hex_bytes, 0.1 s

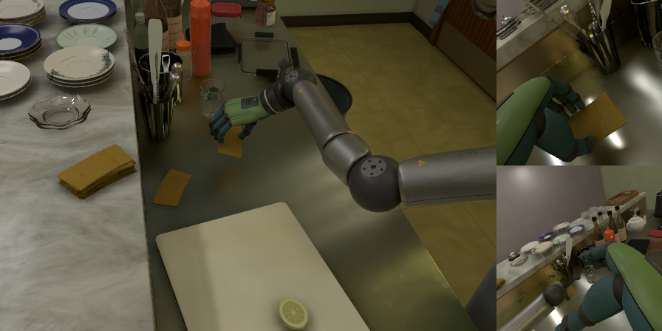R 355 368 941, -72 52 -45, -62 -19 76, 96, tips 15 -12 123, 21 106 124, 4 106 125, -13 107 122, -28 104 102. L 2 710 930, -22 97 14, 98 21 7, 43, tips 15 -17 124, 21 -74 125, 4 -76 125, -12 -70 122, -27 -71 109. Camera 1640, 4 66 75, 100 -6 0

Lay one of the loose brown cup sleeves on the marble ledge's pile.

8008008008008008000008008008008008008008008008008008008008008008007A97697398B486F849B59800800800800800800800800800800800800800800800
